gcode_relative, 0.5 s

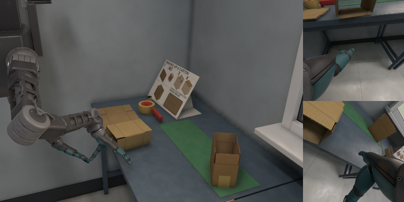R 322 -367 863, -26 -14 -96, 93 -29 -21, 96, tips 16 -25 118, 26 143 97, 4 154 102, -18 145 97. L 177 -127 699, -11 -45 -88, -95 -23 23, 29, tips 55 -104 75, 27 -143 97, 5 -151 105, -17 -145 97. Base. Camera 101 -1440 1652, 34 84 -41, 93 -37 1

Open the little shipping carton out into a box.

T1 G91 G1 X45.8 Y23.4 Z66.6 A21.8 B9.6 C-5.5 S96.0
T2 G91 G1 X-42.2 Y9.6 Z43.2 A-2.1 B-2.5 C9.6 S29.0
